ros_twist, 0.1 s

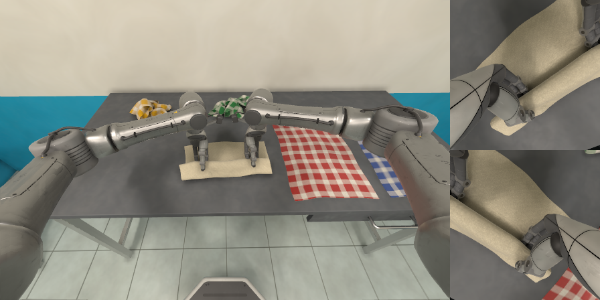R 565 -103 833, -71 -6 -70, 70 6 -72, 28, tips 15 27 135, 25 72 136, 6 71 135, -12 70 132. L 548 82 832, -72 -6 -69, -69 -6 72, 26, tips 15 -29 135, 25 -71 135, 6 -71 135, -11 -72 131. Base. Head 0 48. Camera 135 0 1386, 67 0 -75, 0 -100 0

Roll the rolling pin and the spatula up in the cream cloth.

right_twist: {linear: {x: 0.016, y: 0.000, z: 0.011}, angular: {x: 0.00, y: 0.00, z: 0.00}}
right_gripper: {position: 0.014}
right_thumb: {thumb_x: -0.010, thumb_y: -0.041, thumb_z: 0.010}
right_index: {index_x: 0.000, index_y: 0.040, index_z: 0.010}
right_middle: {middle_x: 0.000, middle_y: 0.020, middle_z: 0.000}
right_ring: {ring_x: 0.000, ring_y: 0.020, ring_z: 0.009}
left_twist: {linear: {x: 0.010, y: 0.000, z: 0.000}, angular: {x: 0.00, y: 0.00, z: 0.00}}
left_gripper: {position: 0.025}
left_thumb: {thumb_x: -0.010, thumb_y: 0.051, thumb_z: 0.000}
left_index: {index_x: 0.001, index_y: -0.020, index_z: 0.000}
left_middle: {middle_x: 0.000, middle_y: -0.020, middle_z: 0.000}
left_ring: {ring_x: 0.000, ring_y: -0.010, ring_z: -0.010}
cmd_vel: {linear: {x: 0.000, y: 0.000}, angular: {z: 0.00}}
head: {pan: 0.00, tilt: 0.00}
